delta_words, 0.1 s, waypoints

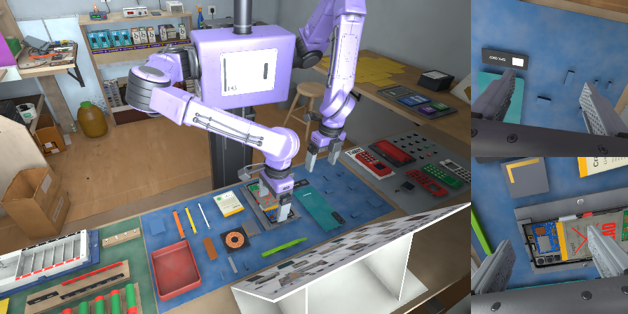R 106 563 489, 0 100 -1, -40 1 92, 91. L 280 545 648, -1 100 0, 92 1 40, 82. Base. Camera 618, 0 62 78, 100 0 0

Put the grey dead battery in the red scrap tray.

R left 11 down 2 away 48 tipaway 0 open 3 L right 0 B500500501
